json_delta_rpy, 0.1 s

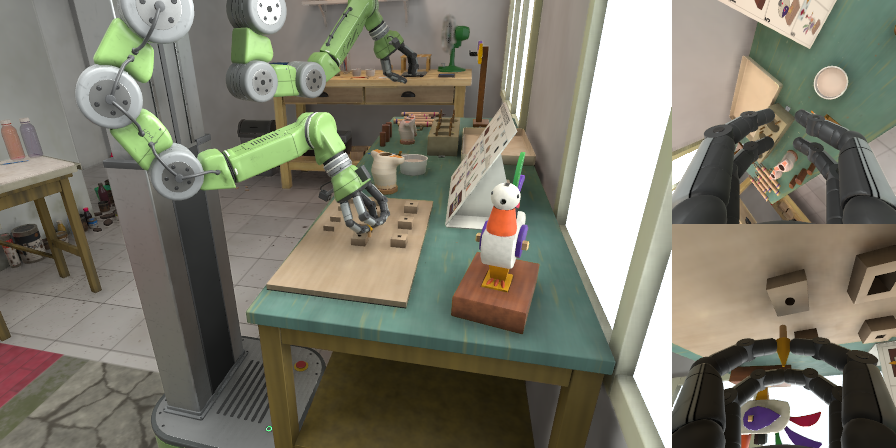R 429 -28 66, 56 -11 -82, 22 97 2, 10, tips 19 -13 130, 18 13 130, -18 6 130, -18 -6 130. L 398 596 320, 49 28 -83, -71 -42 -56, 21, tips 18 19 146, 18 -18 146, -18 -20 146, -18 19 146. Base. Camera 611 -917 490, -27 87 -41, 96 28 -4

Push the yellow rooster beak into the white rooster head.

{"right": {"position": {"x": 10.5, "y": -10.6, "z": 7.8}, "rotation": {"roll": 3.0, "pitch": 0.3, "yaw": -1.5}, "grip": 0.00}, "left": {"position": {"x": 8.1, "y": -21.6, "z": 0.6}, "rotation": {"roll": -0.7, "pitch": 0.3, "yaw": -1.4}, "grip": 0.05, "thumb": {"thumb_x": 0.0, "thumb_y": 8.9, "thumb_z": 4.8}, "index": {"index_x": 0.0, "index_y": -17.1, "index_z": 8.6}, "middle": {"middle_x": 0.0, "middle_y": -16.2, "middle_z": 7.9}, "ring": {"ring_x": 0.0, "ring_y": 15.1, "ring_z": 7.9}}}
